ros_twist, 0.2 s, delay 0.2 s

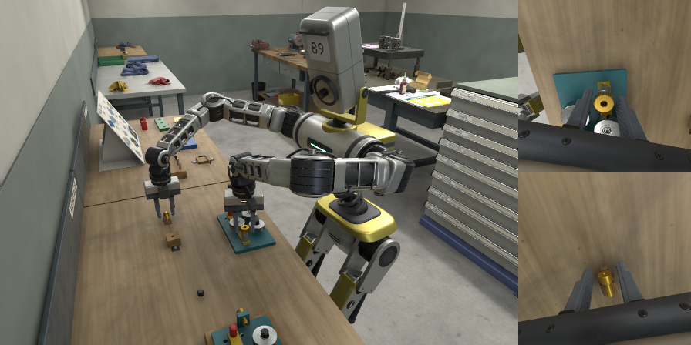R 523 -286 24, 0 0 -100, -99 13 0, 35. L 356 -18 68, 0 0 -100, 91 -42 0, 36. Base. Camera 745 778 690, -43 -78 -44, -87 49 0

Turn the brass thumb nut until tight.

right_twist: {linear: {x: 0.000, y: 0.000, z: 0.000}, angular: {x: 0.00, y: 0.00, z: 0.00}}
right_gripper: {position: 0.035}
left_twist: {linear: {x: 0.000, y: 0.000, z: 0.000}, angular: {x: 0.00, y: 0.00, z: -1.03}}
left_gripper: {position: 0.000}
cmd_vel: {linear: {x: 0.000, y: 0.000}, angular: {z: 0.00}}
